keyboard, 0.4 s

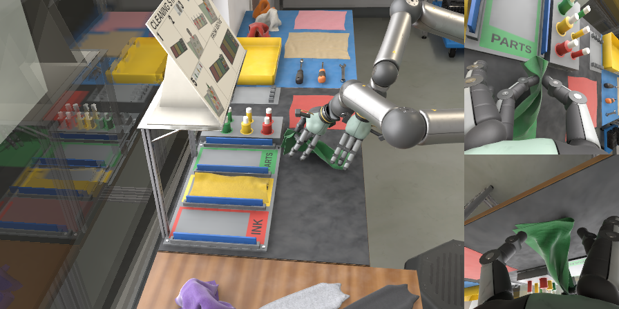R 320 1057 1464, -28 96 7, -45 -6 -89, 85, tips 0 -34 144, 23 99 132, 0 68 147, -23 99 132. L 156 986 1490, -54 70 47, 13 -49 86, 2, tips 0 9 144, 23 -89 139, 0 -11 146, -23 -89 139. Base. Camera 1097, -4 58 81, 100 7 0

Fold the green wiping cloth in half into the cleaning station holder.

R> a16 r4 s29 i4 q7 j5 x14 thumb 0 0 1 middle 0 -14 0 L> x2
